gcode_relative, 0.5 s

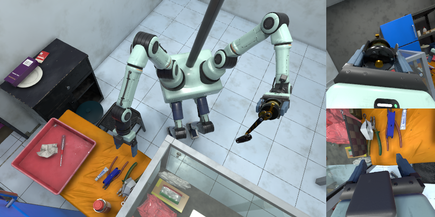R 298 -470 159, 41 -8 -91, -66 -72 -24, 87. L 367 108 451, 51 -77 39, -57 -64 -51, 76. Camera 632 -415 1158, -45 15 -88, 24 97 4

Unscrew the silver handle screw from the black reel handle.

T1 G91 G1 X24.6 Y-58.9 Z-59.3 A8.8 B-4.5 C-6.9 S86.9
T2 G91 G1 X0.0 Y0.0 Z0.0 A0.0 B0.0 C0.0 S37.0
